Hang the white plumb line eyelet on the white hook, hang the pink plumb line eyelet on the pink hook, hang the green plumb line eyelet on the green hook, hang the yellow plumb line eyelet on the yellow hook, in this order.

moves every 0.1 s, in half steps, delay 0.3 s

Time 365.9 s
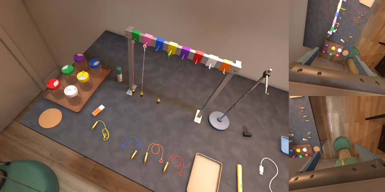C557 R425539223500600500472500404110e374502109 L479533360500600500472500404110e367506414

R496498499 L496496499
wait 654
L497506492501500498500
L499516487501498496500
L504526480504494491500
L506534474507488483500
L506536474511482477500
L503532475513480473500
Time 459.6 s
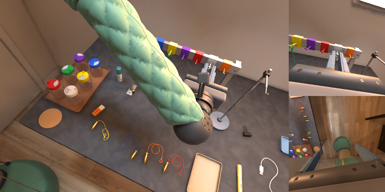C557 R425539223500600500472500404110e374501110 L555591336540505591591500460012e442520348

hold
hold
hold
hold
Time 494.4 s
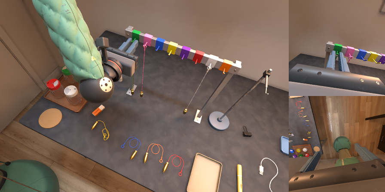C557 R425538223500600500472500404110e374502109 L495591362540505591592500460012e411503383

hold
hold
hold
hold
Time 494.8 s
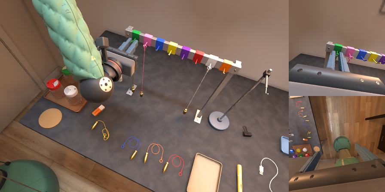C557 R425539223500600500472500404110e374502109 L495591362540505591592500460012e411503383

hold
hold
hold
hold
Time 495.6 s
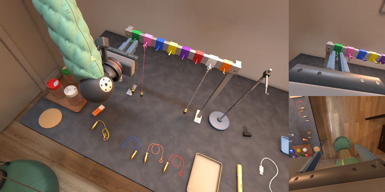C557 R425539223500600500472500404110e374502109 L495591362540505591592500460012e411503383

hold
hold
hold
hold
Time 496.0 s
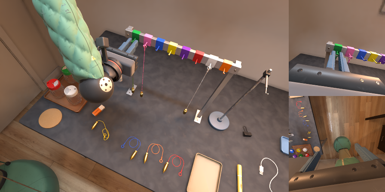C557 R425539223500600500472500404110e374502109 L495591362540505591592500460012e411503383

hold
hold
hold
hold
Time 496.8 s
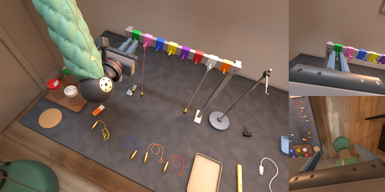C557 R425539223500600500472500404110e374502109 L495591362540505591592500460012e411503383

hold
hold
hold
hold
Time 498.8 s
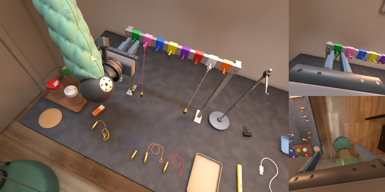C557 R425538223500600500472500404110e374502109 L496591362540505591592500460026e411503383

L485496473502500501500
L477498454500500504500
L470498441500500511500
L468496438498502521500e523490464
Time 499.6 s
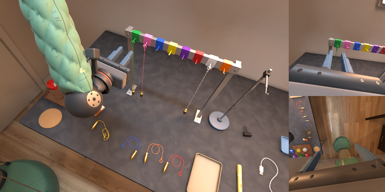C557 R426539223500600500472500404110e375502109 L489591347540512591590513459026e414500376

L482502465496508537500
L483506466496508537500
L482508465496510537500
L481512467496510537500
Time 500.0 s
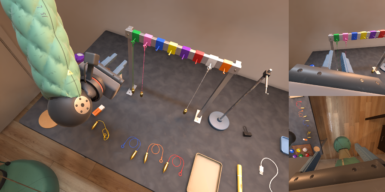C557 R425538223500600500472500404110e375502110 L485592339539525589581535454026e413497374

L481516471496512537500
L482522474496514537500
L483524476495514535500
L483526478495514535500
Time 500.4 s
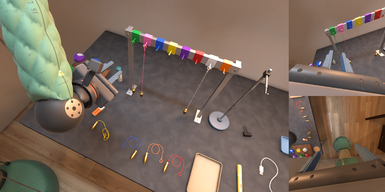C557 R425539223500600500472500404110e375502110 L482595332537538585565555447026e413496373

L484530481495516535500
L487530484495518535500
L487530484495518535500
L488532487496518533500
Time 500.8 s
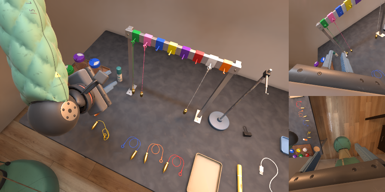C557 R425538223500600500472500404110e375502110 L479601328535550579543567439026e413497374

L488534487494520532500
L488532487494522532500
L487532489494522532500
L487532489493522529500
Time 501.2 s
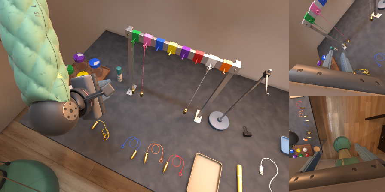C557 R425539223500600500472500404110e375502110 L477609325532561572517572432026e413500377

L488532487493522529500
L488534487493524529500
L487534489492526527500
L487532489492526527500
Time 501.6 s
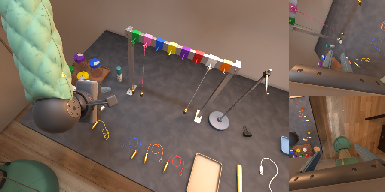C557 R425538223500600500472500404110e375502110 L475617323528571564489569428026e414504380

L487530489492526527500
L488532487492528527500
L486534486491528524500
L486534486491528524500
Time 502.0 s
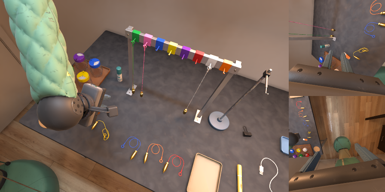C557 R425538223500600500472500404110e375502109 L473624320524580555462560429026e414508384

L488534487489530523500
L488532487489530522500
L487532489489530522500
L487532489489532522500
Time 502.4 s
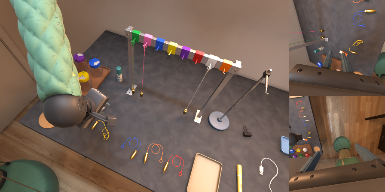C557 R426539223500600500472500404110e375502109 L471632318519588544438546436026e414513388

L490532487488532519500
L490532487486532518500
L489534489487532516500
L488534491487532516500
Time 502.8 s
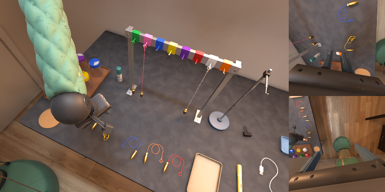C557 R425538223500600500472500404110e375502109 L469640315514593533419530449026e414519392

L488534491485532516500e506542517
L491534490486534514500e506542517
L492536493486534514500
L492536493485534511500
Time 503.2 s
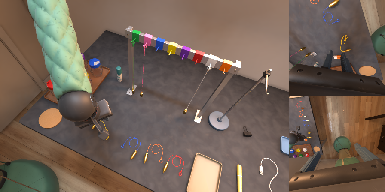C557 R425538223500600500472500404110e375502109 L467647313509597521407515467026e413526397

L491538494485532511500
L491542494486530509500
L493546495486526508500
L495548496490522505500
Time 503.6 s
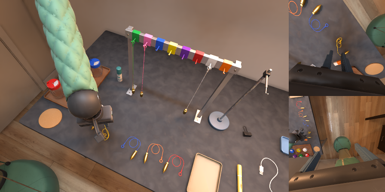C557 R425539223500600500472500404110e375502109 L466656312503600509401504490026e412533401

L495544496492514503500
L497530497496508500500
L496516499
L498504499
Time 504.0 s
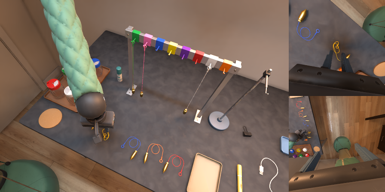C557 R426538223500600500472500404110e374502109 L466666311500600501400500506026e414539402

hold
hold
hold
hold
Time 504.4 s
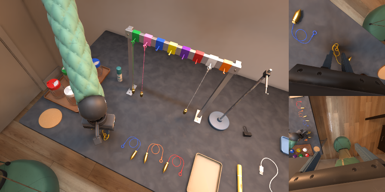C557 R425538223500600500472500404110e374502109 L466669311500600500400500507026e415540401

hold
hold
L498498499
hold
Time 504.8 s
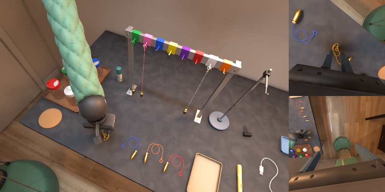C557 R426539223500600500472500404110e374502109 L466669311500600500400500507026e415540401

hold
hold
hold
hold
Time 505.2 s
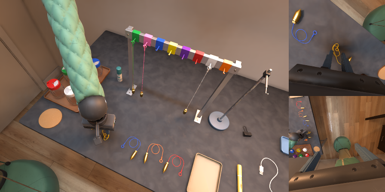C557 R425539223500600500472500404110e374502109 L466669311500600500400500507026e415540401

hold
hold
hold
hold
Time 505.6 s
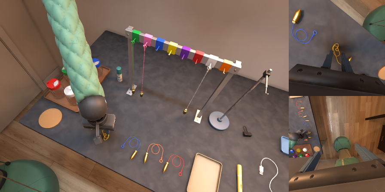C557 R425538223500600500472500404110e374502109 L466669311500600500400500507026e415540401

hold
hold
hold
hold
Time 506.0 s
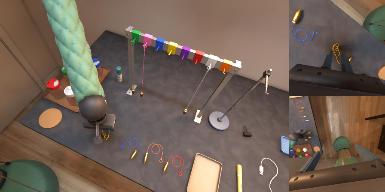C557 R425539223500600500472500404110e374502109 L466669311500600500400500507026e415540401

hold
hold
hold
hold
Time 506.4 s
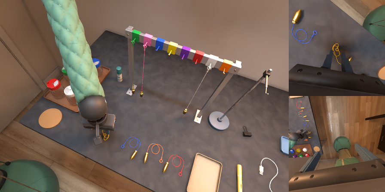C557 R425539223500600500472500404110e374502109 L466669311500600500400500507026e415540401

hold
hold
hold
hold
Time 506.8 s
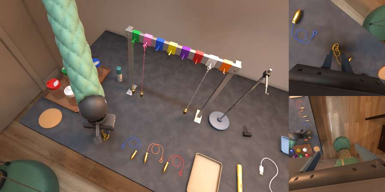C557 R425539223500600500472500404110e374502109 L466669311500600500400500507026e415540401

hold
hold
hold
hold
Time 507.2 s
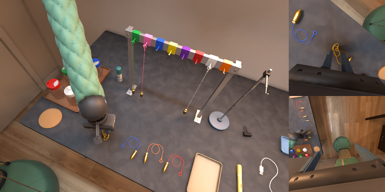C557 R425539223500600500472500404110e374502109 L466669311500600500400500507026e415540401

hold
hold
hold
hold
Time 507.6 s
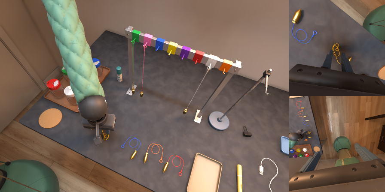C557 R425539223500600500472500404110e374502109 L466669311500600500400500507026e415540401

hold
hold
hold
hold
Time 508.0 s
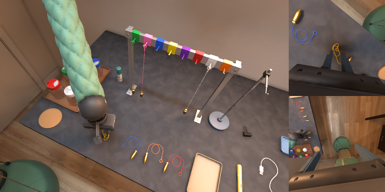C557 R425539223500600500472500404110e374502109 L466669311500600500400500507026e415540401

hold
hold
hold
hold
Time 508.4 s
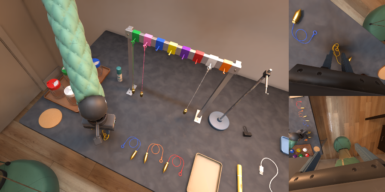C557 R425539223500600500472500404110e374502109 L466669311500600500400500507026e415540401

hold
hold
hold
hold
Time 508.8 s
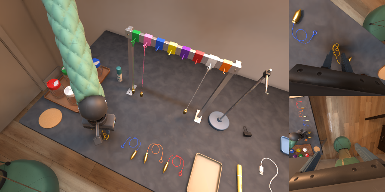C557 R425539223500600500472500404110e374502109 L466669311500600500400500507026e415540401

hold
hold
hold
hold
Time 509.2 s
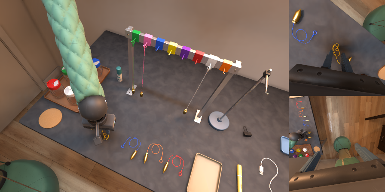C557 R425539223500600500472500404110e374502109 L466669311500600500400500507026e415540401

hold
hold
hold
hold
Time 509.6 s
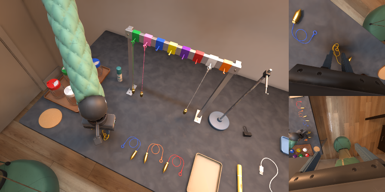C557 R425539223500600500472500404110e374502109 L466669311500600500400500507026e415540401

hold
hold
hold
hold
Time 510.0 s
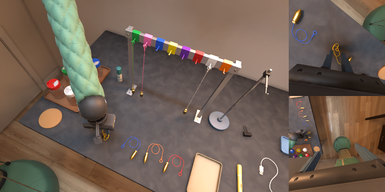C557 R425539223500600500472500404110e374502109 L466669311500600500400500507026e415540401

hold
hold
hold
hold
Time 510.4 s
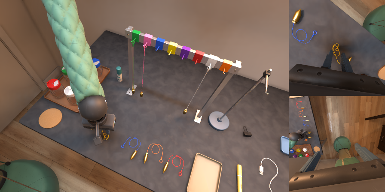C557 R425539223500600500472500404110e374502109 L466669311500600500400500507026e415540401

hold
hold
hold
hold
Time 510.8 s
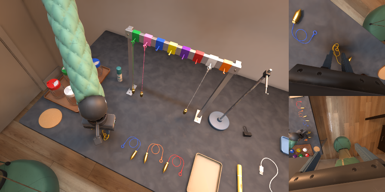C557 R425539223500600500472500404110e374502109 L466669311500600500400500507026e415540401

hold
hold
hold
hold
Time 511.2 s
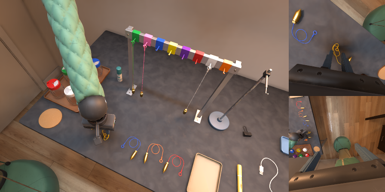C557 R425539223500600500472500404110e374502109 L466669311500600500400500507026e415540401

hold
hold
hold
hold
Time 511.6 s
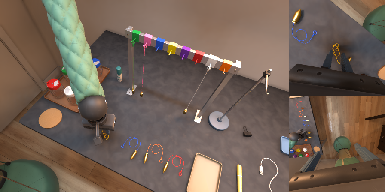C557 R425539223500600500472500404110e374502109 L466669311500600500400500507026e415540401

hold
hold
hold
hold
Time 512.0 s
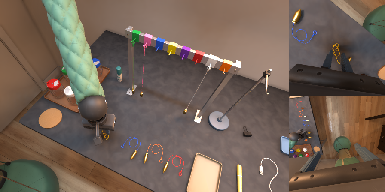C557 R425539223500600500472500404110e374502109 L466669311500600500400500507026e415540401

hold
hold
hold
hold
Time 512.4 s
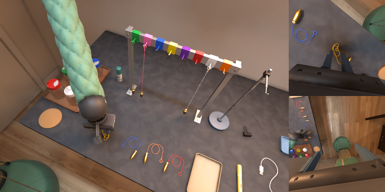C557 R425539223500600500472500404110e374502109 L466669311500600500400500507026e415540401

hold
hold
hold
hold
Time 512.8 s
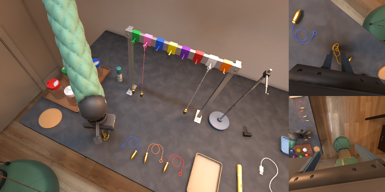C557 R425539223500600500472500404110e374502109 L466669311500600500400500507026e415540401

hold
hold
hold
hold
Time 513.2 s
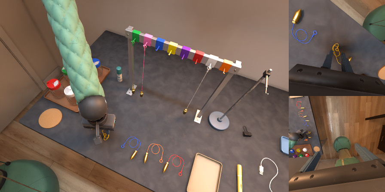C557 R425539223500600500472500404110e374502109 L466669311500600500400500507026e415540401

hold
hold
hold
hold
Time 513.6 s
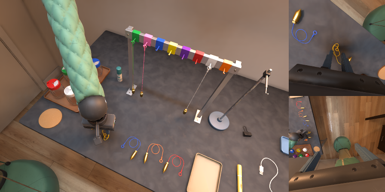C557 R425539223500600500472500404110e374502109 L466669311500600500400500507026e415540401

hold
hold
hold
hold
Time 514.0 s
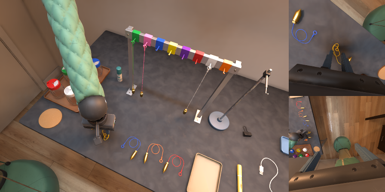C557 R425539223500600500472500404110e374502109 L466669311500600500400500507026e415540401

hold
hold
L496500499500498500500
L497504497500494500500
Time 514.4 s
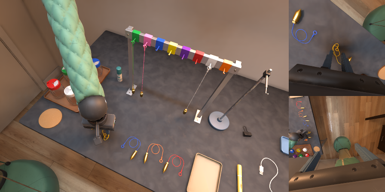C557 R425539223500600500472500404110e374502109 L466669311500600500400500507026e415540401

L497508497500488500500
L497510497500484500500
L497510497500484500500
L498508499500484500497
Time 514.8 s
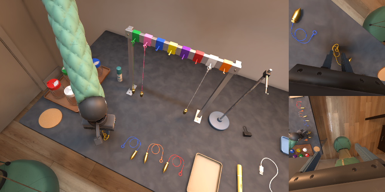C557 R425538223500600500472500404110e374502109 L466671311500600500400500503026e416541400

L498508499500486500500
L496506499500488500500e519496479
L496506499500492500500
L496504499500494500497
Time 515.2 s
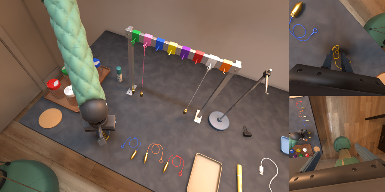C557 R426539223500600500472500404110e374502109 L466673311500600500400500491023e417541399

L496510499500496500500
L498512499
L498510499
L496506499
